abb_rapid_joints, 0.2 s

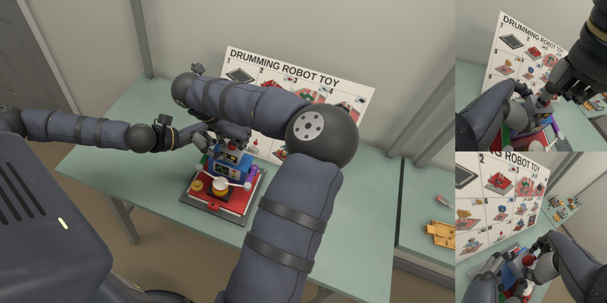R joints 121 5 -120 90 97 -93 137, 534 -54 968, 0 0 -100, 46 -89 0, 21, tips 14 22 124, 15 72 126, 7 44 69, -10 41 62, -21 39 56. L joints 69 43 -87 114 20 -27 131, 532 -34 932, 1 -91 -42, -100 -2 0, 38, tips 15 -21 125, 23 -75 126, 6 -75 125, -10 -43 56, -22 -41 51. Torso joints 617. Base. Camera 65 -207 1591, 56 20 -80, 40 -92 5
T_ROB_R: MoveAbsJ [120.6,4.7,-120.1,90.4,97.3,-93.0,137.5], vmax, fine, tool0;
T_ROB_R: g_MoveTo 20.5;
T_ROB_R: Set_thumb [14.4,22.3,124.1];
T_ROB_R: Set_index [15.1,71.5,125.6];
T_ROB_R: Set_middle [6.7,44.1,69.4];
T_ROB_R: Set_ring [-9.9,40.9,62.0];
T_ROB_R: Set_little [-21.4,39.5,56.1];
T_ROB_L: MoveAbsJ [69.0,42.7,-86.5,114.3,19.8,-27.3,130.7], vmax, fine, tool0;
T_ROB_L: g_MoveTo 38.3;
T_ROB_L: Set_thumb [14.9,-21.4,124.6];
T_ROB_L: Set_index [23.3,-74.6,125.6];
T_ROB_L: Set_middle [6.4,-74.8,125.2];
T_ROB_L: Set_ring [-10.0,-43.0,56.1];
T_ROB_L: Set_little [-22.1,-41.5,50.5];
Set_torso [616.6];
Set_base [0.0,0.0,0.0];

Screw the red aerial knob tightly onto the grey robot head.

T_ROB_R: MoveAbsJ [121.1,13.2,-117.4,102.4,83.3,-83.2,119.7], vmax, fine, tool0;
T_ROB_R: g_MoveTo 21.0;
T_ROB_R: Set_thumb [14.5,21.8,124.1];
T_ROB_R: Set_index [15.1,71.7,125.6];
T_ROB_R: Set_middle [5.7,43.9,74.0];
T_ROB_R: Set_ring [-10.0,40.8,63.2];
T_ROB_R: Set_little [-21.4,39.5,58.1];
T_ROB_L: MoveAbsJ [69.0,42.6,-86.5,114.3,19.8,-27.3,130.6], vmax, fine, tool0;
T_ROB_L: g_MoveTo 23.4;
T_ROB_L: Set_thumb [16.4,-46.3,117.6];
T_ROB_L: Set_index [22.6,-61.4,123.4];
T_ROB_L: Set_middle [6.2,-62.6,122.1];
T_ROB_L: Set_ring [-10.1,-43.2,56.1];
T_ROB_L: Set_little [-21.8,-41.5,50.4];
